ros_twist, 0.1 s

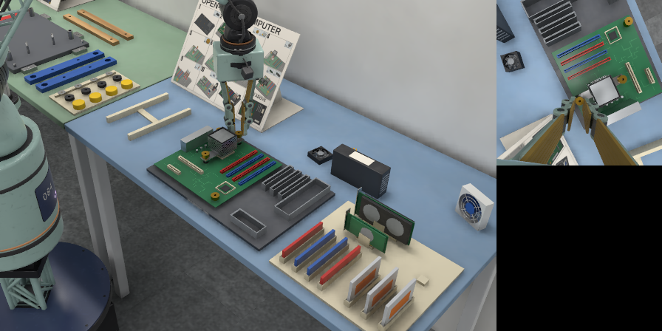R 664 108 855, 0 -1 -100, -98 -21 0, 19. Base. Camera 700 -1223 1744, 0 79 -61, 100 1 1

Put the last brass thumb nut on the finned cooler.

twist: {linear: {x: 0.001, y: 0.000, z: -0.021}, angular: {x: 0.00, y: 0.00, z: 0.00}}
gripper: {position: 0.000}
cmd_vel: {linear: {x: 0.000, y: 0.000}, angular: {z: 0.00}}
